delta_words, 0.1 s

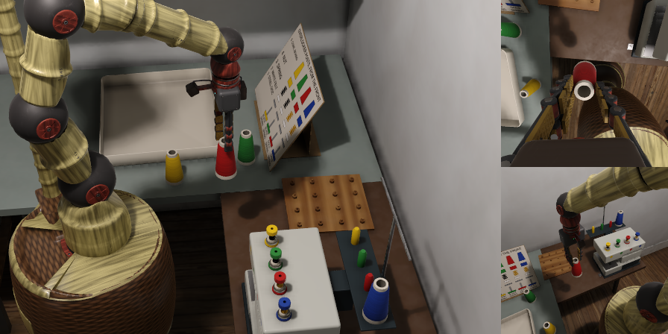R -59 1172 1349, -2 100 1, 23 2 -97, 35. Base. Camera 1521, 0 69 73, 100 0 0

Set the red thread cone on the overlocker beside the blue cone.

R right 34 up 17 near 46 tipnear 1 close 6 B500500500
